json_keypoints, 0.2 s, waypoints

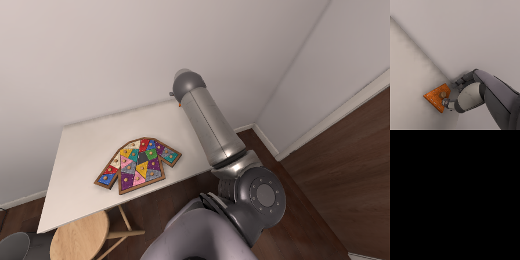R 639 -392 45, 0 0 -100, 93 -37 0, 17, tips 13 18 105, 13 61 105, 5 36 63, -8 34 55. Base. Head -40 55. Camera 106 -48 602, 43 -36 -82, -64 -77 0
{"arm": {"points": [638.9, -391.5, 164.5, 621.5, -384.7, 44.5, 656.2, -398.7, 44.5], "thumb": [13.0, 18.4, 104.7], "index": [13.1, 60.6, 105.3], "middle": [5.4, 36.2, 62.5], "ring": [-8.2, 33.6, 54.9]}, "base": [0.0, 0.0, 0.000], "head": [-0.699, 0.967]}

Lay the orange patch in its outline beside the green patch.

{"arm": {"points": [639.0, -389.6, 141.5, 626.2, -384.9, 21.5, 650.7, -394.6, 21.4], "thumb": [13.1, 26.8, 104.7], "index": [13.2, 53.0, 105.4], "middle": [5.4, 36.3, 61.9], "ring": [-8.2, 33.5, 54.9]}, "base": [-0.2, -0.1, -0.001], "head": [-0.697, 0.967]}
